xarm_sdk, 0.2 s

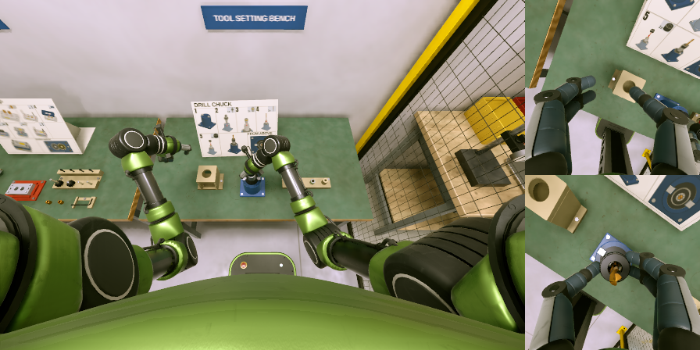R 501 54 1041, 28 21 -94, 65 -76 3, 33, tips 0 -23 144, 12 26 146, -12 28 146. L 522 340 1137, 32 11 -94, 34 -94 0, 47, tips 0 33 146, 12 -31 146, -12 -31 147. Base. Head 0 63. Camera 97 1 1809, 45 0 -89, 0 -100 0
right.set_servo_cartesian([500.7, 54.0, 1041.0, 178.5, -20.3, 40.8])
right.set_gripper_position(222)
right.move_thumb(0.0, -23.4, 144.3)
right.move_index(11.5, 25.8, 146.5)
right.move_middle(-11.5, 27.6, 146.0)
left.set_servo_cartesian([522.1, 339.7, 1136.5, 179.8, -20.1, 19.7])
left.set_gripper_position(316)
left.move_thumb(0.0, 32.9, 145.5)
left.move_index(11.5, -31.3, 146.5)
left.move_middle(-11.5, -31.0, 146.6)
base.move(0.0, 0.0, 0.0)
head.move(0.0, 63.4)

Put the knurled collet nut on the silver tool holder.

right.set_servo_cartesian([499.8, 53.8, 1031.3, 178.4, -20.3, 40.9])
right.set_gripper_position(123)
right.move_thumb(0.0, -1.2, 135.9)
right.move_index(11.5, 3.4, 139.0)
right.move_middle(-11.5, 12.3, 141.7)
left.set_servo_cartesian([522.0, 339.7, 1136.6, 179.8, -20.1, 19.7])
left.set_gripper_position(318)
left.move_index(11.5, -30.8, 146.4)
left.move_middle(-11.5, -31.6, 146.5)
